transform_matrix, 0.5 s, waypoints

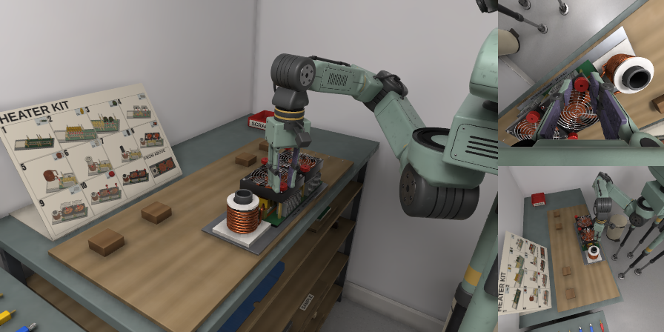R 532 59 131, 0 1 -100, 58 82 1, 30. Base. Camera 183 724 514, 50 -75 -42, -82 -57 4
matrix: -0.817 0.576 0.002 0.532 0.576 0.817 0.010 0.059 0.004 0.010 -1.000 0.131; gripper: 0.030
base: 0.000 0.000 0.000

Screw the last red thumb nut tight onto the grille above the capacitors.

matrix: -0.825 -0.566 0.002 0.533 -0.566 0.825 0.004 0.059 -0.004 0.002 -1.000 0.132
